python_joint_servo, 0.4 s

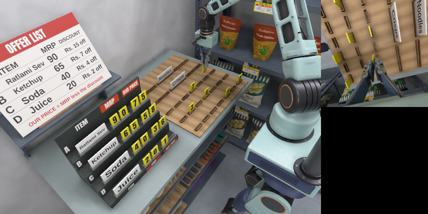R joints 44 42 28 90 -23 53 -100, 525 -231 132, 0 0 -100, 100 2 0, 4. Torso joints 432. Base. Camera -25 639 847, 52 -48 -70, -75 -66 -10
arm.servo_j([0.776, 0.732, 0.491, 1.578, -0.404, 0.930, -1.738])
arm.gripper.move(0.004)
torso.move(0.432)
base.move(0.000, 0.000, 0.000)

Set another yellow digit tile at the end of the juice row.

arm.servo_j([0.689, 0.572, 0.525, 1.811, -0.366, 0.858, -1.579])
arm.gripper.move(0.000)
